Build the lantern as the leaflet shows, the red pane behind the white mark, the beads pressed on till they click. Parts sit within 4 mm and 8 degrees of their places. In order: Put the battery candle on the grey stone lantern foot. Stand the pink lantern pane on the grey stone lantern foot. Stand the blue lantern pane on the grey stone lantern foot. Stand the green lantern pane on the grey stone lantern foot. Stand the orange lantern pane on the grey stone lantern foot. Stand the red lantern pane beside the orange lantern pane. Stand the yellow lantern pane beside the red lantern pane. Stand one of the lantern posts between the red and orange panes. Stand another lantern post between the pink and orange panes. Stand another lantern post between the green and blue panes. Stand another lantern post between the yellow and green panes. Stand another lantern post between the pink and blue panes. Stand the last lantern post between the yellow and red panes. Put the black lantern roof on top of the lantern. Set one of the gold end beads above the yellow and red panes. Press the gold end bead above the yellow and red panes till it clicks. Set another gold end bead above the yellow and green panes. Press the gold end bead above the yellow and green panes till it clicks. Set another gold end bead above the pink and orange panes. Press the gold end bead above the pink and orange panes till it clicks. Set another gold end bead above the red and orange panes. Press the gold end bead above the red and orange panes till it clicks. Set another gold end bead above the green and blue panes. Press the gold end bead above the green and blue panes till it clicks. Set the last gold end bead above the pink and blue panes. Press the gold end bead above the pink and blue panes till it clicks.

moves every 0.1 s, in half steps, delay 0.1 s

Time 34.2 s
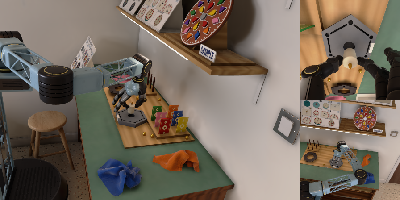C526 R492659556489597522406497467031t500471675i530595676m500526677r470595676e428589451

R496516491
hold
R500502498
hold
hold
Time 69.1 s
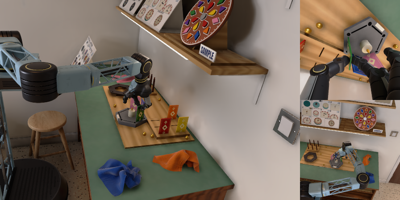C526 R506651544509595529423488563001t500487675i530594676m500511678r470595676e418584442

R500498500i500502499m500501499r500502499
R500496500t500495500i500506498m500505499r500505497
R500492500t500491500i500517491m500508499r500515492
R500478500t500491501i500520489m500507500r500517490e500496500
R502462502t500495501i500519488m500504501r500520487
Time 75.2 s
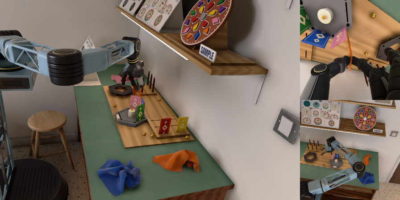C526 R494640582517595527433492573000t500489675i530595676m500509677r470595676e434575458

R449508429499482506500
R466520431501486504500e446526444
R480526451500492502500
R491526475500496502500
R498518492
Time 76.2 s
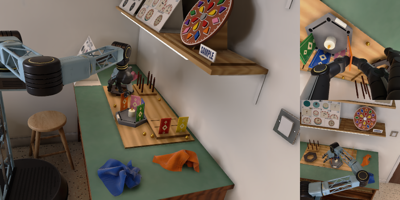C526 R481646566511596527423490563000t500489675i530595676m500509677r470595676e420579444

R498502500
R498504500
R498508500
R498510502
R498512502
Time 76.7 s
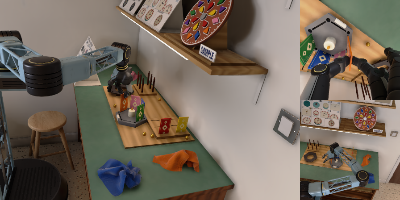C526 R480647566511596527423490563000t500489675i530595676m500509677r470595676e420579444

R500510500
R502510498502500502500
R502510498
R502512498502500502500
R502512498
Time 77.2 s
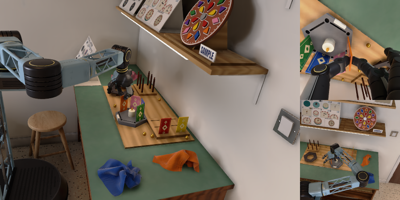C526 R480650566510595529423489563000t500489675i530595676m500509677r470595676e420582444

hold
hold
hold
R500500500t500525486m500460474
R500502500t500509496m500485493
Rt500499500m500499500
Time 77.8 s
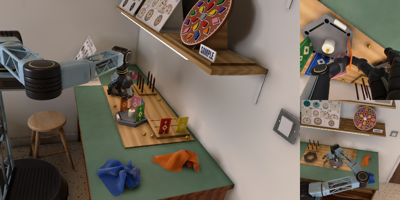C526 R481651566510595529423489563000t500489675i530595676m500509677r470595676e420582444

R500502500m500501500
Re500510500
R500500500t500500499m500500499
R500496500t500498499m500501499
R500492500t500492500i500510495m500507499r500510495
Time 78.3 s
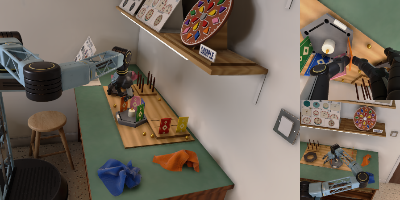C526 R481651566510595529423489563002t500487675i530595676m500512678r470595676e420584444

R500478500t500490501i500517491m500508500r500517491
R502462500t500493501i500517490r500519489
R510452490500502500500t500497501i500516489m500502501r500516489
R524454477500506500500i500514490r500511491
R546464456500514500500i500511492r500510492e485488487
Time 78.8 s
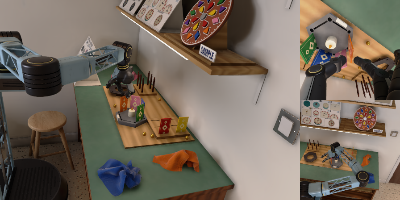C526 R482644565510595529424489564017t500479676i530616664m500519678r470616664e419579444

R563476440500520500500r500507494
R576490432500522500500i500502498
R582498432500524500500i500501499
R585502434498524498500i500503497r500503497e500502500
R585504436498526498500
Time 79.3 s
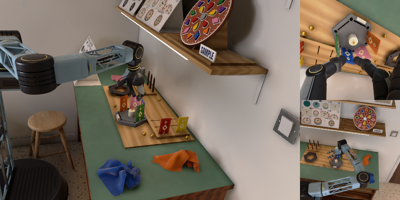C526 R500639549514595527436488576017t500479676i530622659m500519678r470621660e416577441

R585506438498526498500
R587506438498526498500
R587506436498524498500e512504510
R587508438498522498500r500504496
R582510441498520498500
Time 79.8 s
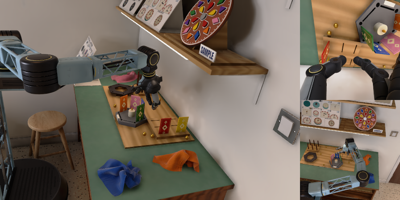C526 R522641533519596522454489588017t500479676i530622659m500519678r470622660e419577443

R575510448497516496500
R561510459499512496500
R545510469500510498500
R527510482
R513510493
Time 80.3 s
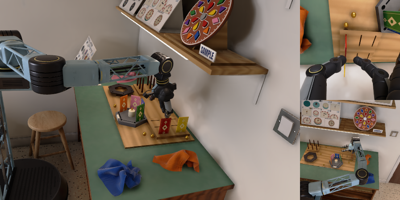C526 R537644521522596519465489593017t500479676i530622659m500519678r470622660e423578447

hold
hold
R498500502
hold
hold
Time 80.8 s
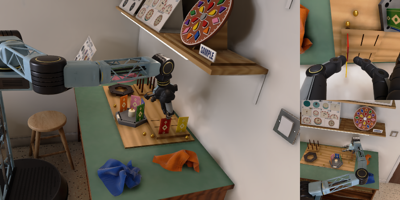C526 R538645521523596519465490593017t500479676i530622659m500519678r470622660e424579448

R500516500e500514500
R500532500t500502500i500502498m500498500r500503497e500526498
R500538500t500505500m500495500
R500526500m500495500
R498520500t500505500i500503497m500495500
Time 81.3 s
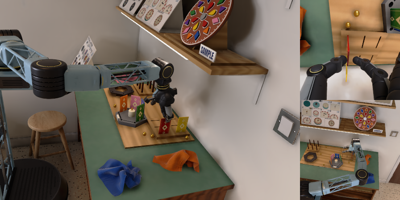C526 R539650521523596519465490593012t500481676i530621660m500516678r470621660e424582447

R500510502t500505500m500495500
R500504500t500505500m500495500
Rt500505500m500495500
R500500498t500501500m500499500
Rt500512494i500502498m500479490r500502498
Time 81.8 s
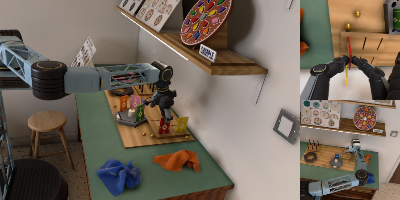C526 R538652521523596519465490593001t500487676i530621660m500511679r470621660e424584447

Rt500525486i500499501m500461475r500498501
R500490500t500534479i500495504m500450462r500495504
R498470502i500493506m500452463r500494505
R493456504500496500500i500492506m500451463r500495504
R478456502500486500500i500493505r500496503
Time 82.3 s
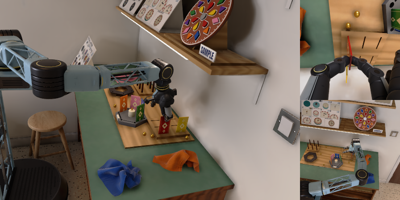C526 R538649521523596519465490593000t500489675i530615665m500509677r470613667e424583447

R459466500500472500500
R437478500500460500500
R421486504500450500500i500501499r500498501e458514464
R414492507500444500500
R412496510500442500500
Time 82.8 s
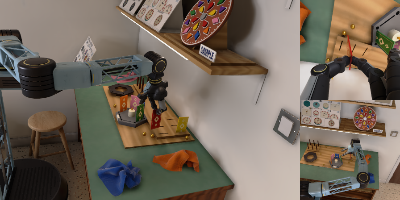C526 R524642522517596524438491578000t500489675i530605672m500509677r470608670e417580442

R411498514500442502500r500497502
R412500518500442502500i500504497r500496503e476518482
R415502525500442502500e481522486
R419502533501442504500r500499500
R425500542500442502500r500503498
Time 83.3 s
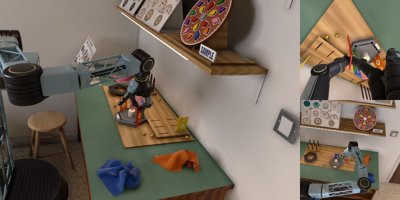C526 R502642526504596529408492538000t500489675i530602674m500509677r470605672e409584435

R431504553500442502500
R437504560500444502500e524510516
R442502565500444502500e533510524
R446502568500446502500e538512529
R456502564500452502500e541510532
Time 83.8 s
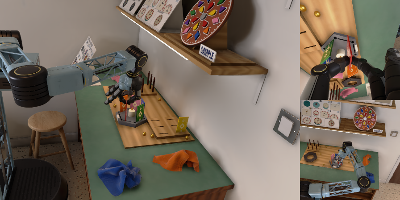C526 R484643542488596526401491485000t500489675i530602674m500509677r470606672e414587439

R464508554500462502500
R475514536500474502500
R486516519500486500500
R495512507
R498506502500498500500
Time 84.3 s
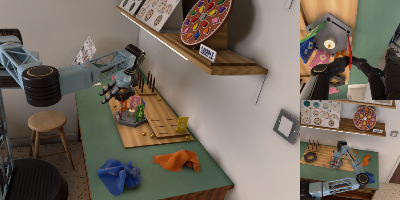C526 R478646550482596523407491465000t500489675i530602674m500509677r470606672e419588443

hold
hold
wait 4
R502500498
hold
R500500500
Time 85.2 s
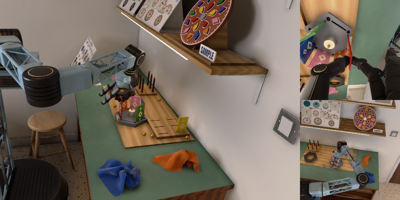C526 R478646550482596523407491465000t500489675i530602674m500509677r470606672e419588443

hold
R500500500
R498500498
R496500499
R494502501
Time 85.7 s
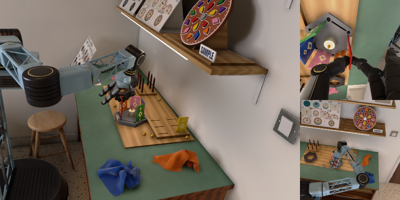C526 R478646550482596523407491465000t500489675i530602674m500509677r470606672e419588443

R498506500
R500510500
R500512500
R501512504498500502500
R503512504
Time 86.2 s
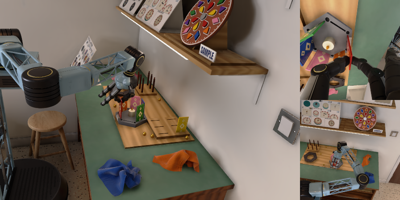C526 R477648550482596523407491465000t500489675i530602674m500509677r470606672e419589443

R503512504499500504500
R502510502
R502508502498500502500
hold
hold
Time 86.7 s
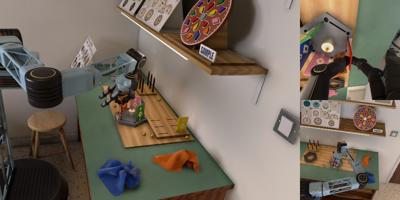C526 R478651550479595522407488465000t500489675i530602674m500509677r470606672e421590444

hold
R500500500t500517492i500503498m500472485r500501499
R500502500t500500501i500501500m500499500r500501500
Rt500499500m500501500
R500502500r500502499
R500500500t500500499
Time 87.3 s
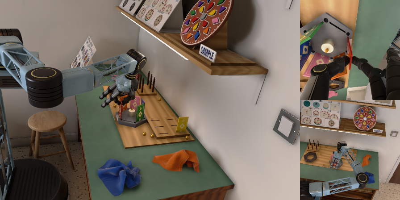C526 R478651550479595522407488465001t500487675i530602674m500512678r470606671e421590445

Rt500499499m500500499
R500496500t500495499i500505497m500505499r500504498
R500492500t500491500i500513491m500509499r500510493
R500476500t500491501i500515489m500508500r500508494
R502462498500498500500t500495501i500510493m500504501r500512490e502486502
R507458486498492498500t500499501i500511491r500510491
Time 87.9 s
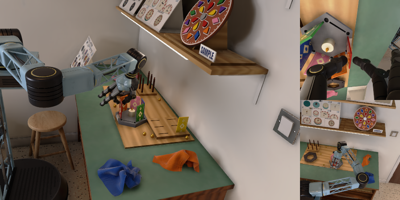C526 R478648550479595522407488465017t500479675i530614666m500519677r470614666e421588445

R516468468495482497500i500508493r500509492
R531484443491468494500i500506494
R546500423488458492500
R561512418485452489500i500502498e507488507
R572522422486450482500
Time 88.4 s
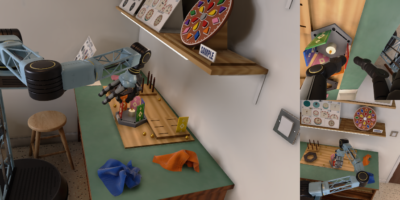C526 R484643540480597513416489448017t500479676i530623658m500519678r470624657e421582445

R583528434488448480500
R589530443487448478500
R594532461487448476500e518500517
R599532474489448476500e523504522
R601528486489448478500e528508527
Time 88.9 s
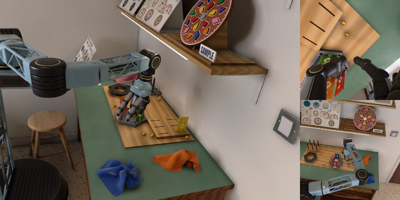C526 R505650524494600497445494416017t500479676i530625657m500519678r470624657e424582448

R605520493489448478500
R607512503492448479500
R610498510492448479500e534496538
R611482516494450481500e532496538
R609472525496452482500e535496544
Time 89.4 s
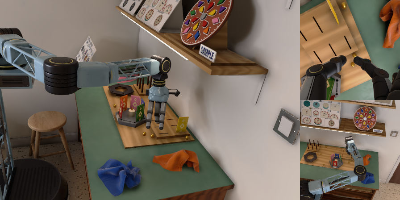C526 R532653522513599491487493401017t500479676i530625657m500519678r470624657e433582456

R605464526499456484500e536492546
R597462525499460486500e531494543
R580468521502466487500
R560478516502474489500
R536494509501486494500
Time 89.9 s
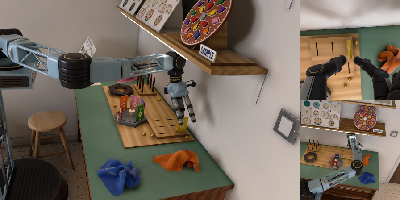C526 R557645528526597497523491403017t500479676i530625657m500519678r470624657e441580468

R518500507501494496500
hold
R500502500
hold
hold
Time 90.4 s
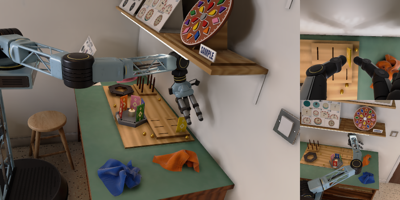C526 R562645529529596500529491405017t500479676i530625657m500519678r470624657e443581470

R500516498e500516500
R500532498t500502500m500498500
R500538498t500505500m500495500r500501500
R500524500t500505500m500495500
R498518500t500505500m500495500
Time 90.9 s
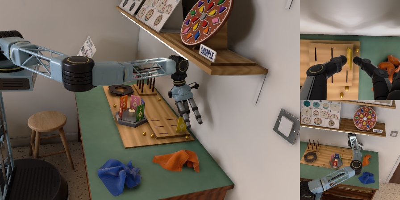C526 R562650529529596500529491405014t500480676i530625657m500518678r470624657e443584470

R498514500t500505500m500495500
R500506498t500505500m500495500
Rt500505500m500494500
Rt500502500m500498500
R500500500t500513494i500497503m500480490r500498502
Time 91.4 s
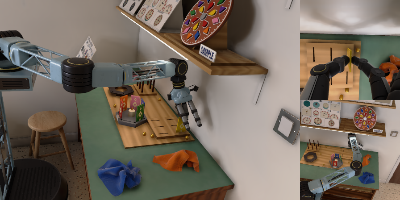C526 R562652529529596500529491405001t500487676i530625657m500511679r470625657e443586469

Rt500525486i500495504m500462475r500494505
R500490500t500534478i500493506m500450462r500492506
R498470502i500492506r500492506
R492460502i500492506r500492506
R478472502500502500500i500492506r500492505
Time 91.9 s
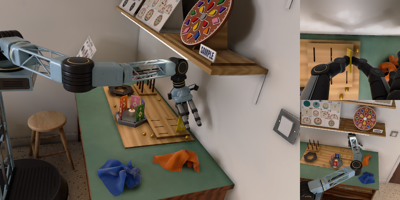C526 R562649529529596500529491405000t500490675i530617663m500509677r470616664e442583469

R457486500500506500500t500532480i500492505r500492505e480492471
R431492502500508500500i500492505r500492505e466494454
R408492500500510500500i500492505r500492505e456492442
R396492501500512500500i500492505r500492505e454488442
R393492503500514502500i500492504r500492504e455486448
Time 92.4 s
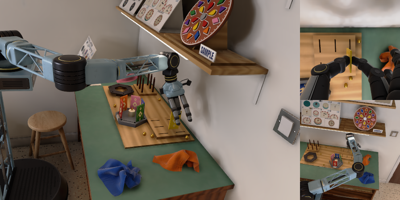C526 R546645529530595497523490403000t500490675i530605671m500509677r470604672e433580457

R391488508500516502500i500491504r500493504e458486455
R392482512500516502500e461484461
R393480514500518502500e465480466
R393480517500522502500e470478473
R392486520500526502500e473482477
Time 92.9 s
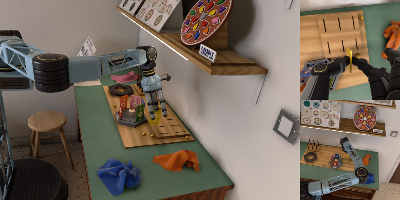C526 R522642531530595494510490401000t500490675i530595675m500509677r470596676e425577448

R394492521500528502500e481484486
R398498523501530504500e488484492
R409506526501530504500e498492498
R427518525501526504500
R451526520500516502500
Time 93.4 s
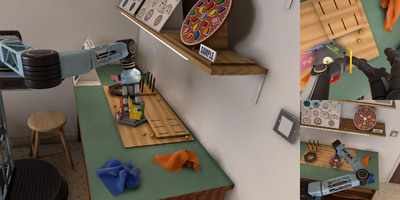C526 R494641537527595487484491402000t500490675i530595676m500509677r470596676e420573444

R476526511498508502500
R493518506
R500508502500500502500
hold
hold
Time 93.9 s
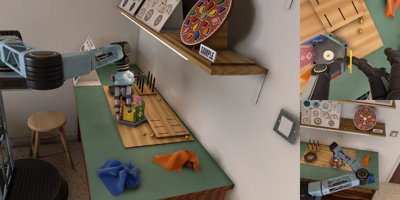C526 R489646539525596485478490403000t500490675i530595676m500509677r470596676e421574445

hold
R500500502
R499500504500502500500
R500500508
R502502508
hold
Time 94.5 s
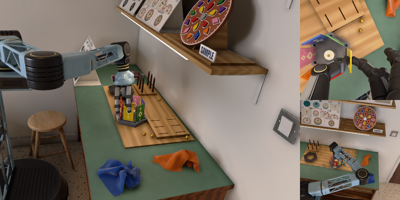C526 R489646539525596485478491403000t500490675i530595676m500509677r470596676e421574446

R500506500
R500508500
R500512500
R500512502
R500512502498500500500e507512507
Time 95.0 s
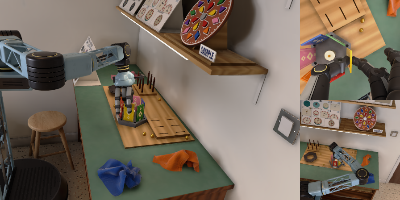C526 R490648540525596485478491403000t500490675i530595676m500509677r470596676e422575446

R501510504496502501500
R501510504496502503500
R501510504496500503500
hold
hold
